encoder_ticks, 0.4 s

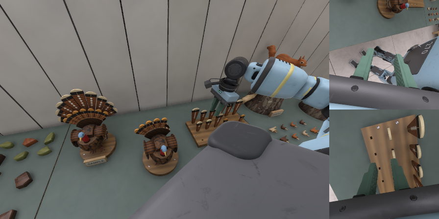R joints 131 101 -108 114 94 -89 -52, 331 -517 183, 5 13 -99, 91 -41 -1, 25. L joints 80 73 -20 123 -47 90 13, 328 257 411, 0 -70 -71, -72 -49 48, 37. Torso joints 457. Base. Head -40 42. Camera 147 -54 581, 57 -48 -66, -64 -77 0
3534,3201,818,3344,3114,1038,1452,25,2953,2879,1815,3447,1510,3076,2198,37,457,0,0,2048,1593,2521

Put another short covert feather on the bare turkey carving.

3517,3257,800,3217,3060,1046,1276,25,2947,2880,1813,3447,1509,3074,2195,37,458,0,0,2048,1594,2521
